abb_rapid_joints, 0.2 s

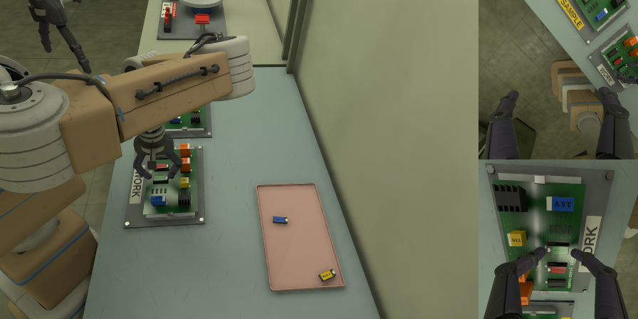R joints 84 14 -114 110 -67 -14 54, 290 -141 49, 0 1 -100, -64 77 1, 41, tips 0 -29 146, 0 28 147. L joints 125 18 -108 121 -67 25 -77, 310 149 274, 0 0 -100, 0 -100 0, 126, tips 0 75 146, 0 -74 147. Torso joints 611. Base. Camera -62 -591 724, 57 34 -74, 56 -83 5
T_ROB_R: MoveAbsJ [84.4,14.2,-114.0,109.9,-67.0,-13.8,54.4], vmax, fine, tool0;
T_ROB_R: g_MoveTo 40.5;
T_ROB_R: Set_thumb [0.0,-28.8,145.9];
T_ROB_R: Set_index [0.0,28.3,146.6];
T_ROB_L: MoveAbsJ [125.4,18.4,-107.8,121.2,-67.3,25.2,-77.4], vmax, fine, tool0;
T_ROB_L: g_MoveTo 126.1;
T_ROB_L: Set_thumb [0.0,74.6,146.0];
T_ROB_L: Set_index [0.0,-74.0,146.5];
Set_torso [611.1];
Set_base [0.0,0.0,0.0];

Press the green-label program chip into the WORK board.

T_ROB_R: MoveAbsJ [84.9,14.2,-113.7,110.3,-67.4,-13.3,54.8], vmax, fine, tool0;
T_ROB_R: g_MoveTo 31.2;
T_ROB_R: Set_thumb [0.0,-24.7,145.9];
T_ROB_R: Set_index [0.0,24.2,146.6];
Set_base [0.0,-0.3,0.0];
